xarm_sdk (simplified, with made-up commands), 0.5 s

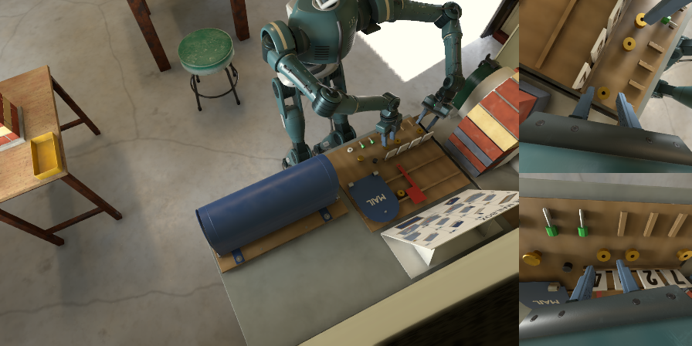R 444 116 815, 28 7 -96, -26 97 0, 40. L 444 298 816, 11 -38 -92, -96 -27 0, 40. Base. Camera 975 -633 2023, -47 13 -87, 42 90 -9
right.set_servo_cartesian([443.7, 115.5, 815.5, -179.9, 16.9, -164.8])
right.set_gripper_position(310)
left.set_servo_cartesian([444.5, 298.2, 815.6, -179.8, -23.2, -74.5])
left.set_gripper_position(310)
base.move(0.0, 0.0, 0.0)

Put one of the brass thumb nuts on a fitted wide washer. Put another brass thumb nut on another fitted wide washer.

right.set_servo_cartesian([444.3, 114.5, 783.0, -179.9, 16.8, -164.9])
left.set_servo_cartesian([446.0, 298.2, 782.6, -179.8, -23.2, -75.0])
base.move(0.0, -0.1, 0.0)
